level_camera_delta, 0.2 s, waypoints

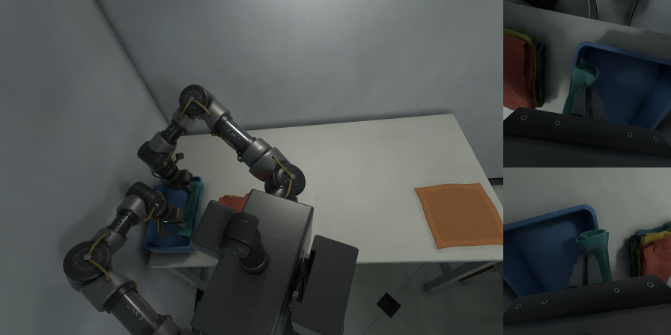R -409 977 563, 18 98 -1, 98 -18 -4, 5. L -415 976 403, 17 98 -1, -98 17 4, 7. Base. Camera 1074, -12 83 55, 99 14 0

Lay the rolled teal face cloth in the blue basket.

R497513500500500499495 L498513500500500501498 B500500500
